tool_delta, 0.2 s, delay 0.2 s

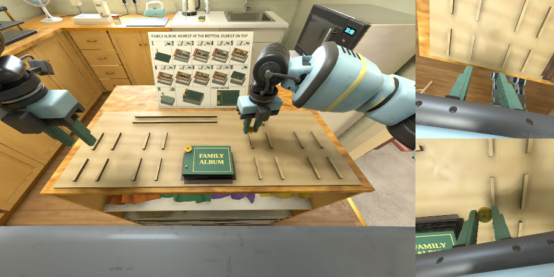R 146 350 315, 2 100 -1, 99 -2 16, 24. L -306 262 199, 0 100 1, 100 0 2, 42. Base. Head 0 52. Camera 437, 0 79 62, 100 0 0

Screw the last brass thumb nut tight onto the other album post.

R464406497500501436492 L500500500 B500500500 E499499
